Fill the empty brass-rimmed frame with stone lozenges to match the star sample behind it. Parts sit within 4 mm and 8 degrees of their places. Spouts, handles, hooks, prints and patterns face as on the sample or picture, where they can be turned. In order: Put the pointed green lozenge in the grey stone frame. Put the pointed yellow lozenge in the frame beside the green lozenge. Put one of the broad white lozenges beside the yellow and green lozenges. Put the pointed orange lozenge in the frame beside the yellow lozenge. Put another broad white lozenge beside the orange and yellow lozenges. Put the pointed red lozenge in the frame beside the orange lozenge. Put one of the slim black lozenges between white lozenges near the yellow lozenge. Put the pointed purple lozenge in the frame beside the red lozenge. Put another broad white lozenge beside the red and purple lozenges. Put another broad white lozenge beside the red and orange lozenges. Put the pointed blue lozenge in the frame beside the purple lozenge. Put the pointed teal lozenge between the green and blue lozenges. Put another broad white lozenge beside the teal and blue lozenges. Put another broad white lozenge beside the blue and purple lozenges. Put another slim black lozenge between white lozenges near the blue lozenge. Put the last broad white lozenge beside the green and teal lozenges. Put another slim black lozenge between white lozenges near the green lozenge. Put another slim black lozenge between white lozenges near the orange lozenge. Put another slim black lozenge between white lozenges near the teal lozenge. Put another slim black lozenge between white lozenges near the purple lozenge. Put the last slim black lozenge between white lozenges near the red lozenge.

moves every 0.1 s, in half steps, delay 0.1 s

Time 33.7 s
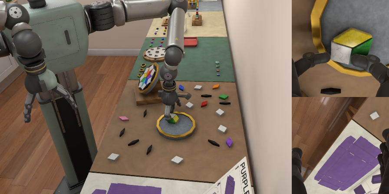C535 R411631426500600500586500551126t500425645i523574647m500574647r477574647e340539412 L512706503501600499469500405031t500525629i523409639m500477631r477406636e526597565

L498490501r500494495
L500480503500498500500t500501500m500499500r500496497
L511478514500492500500i500494494r500497498
L527480530502484499500m500499500
L547486549502480499500i500496496
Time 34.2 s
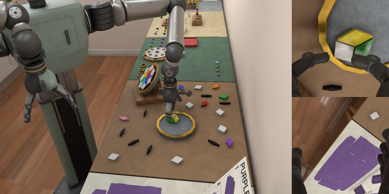C535 R411631426500600500586500551126t500425645i523574647m500574647r477574647e340539412 L514703505500600500473500404032t500526629i523401632m500476631r477397629e525597568

L565492566503478500500i500498498
L574496576503478500500r500499499
L577498577502478499500
L576498575502478499500i500498498
L576496575503478500500
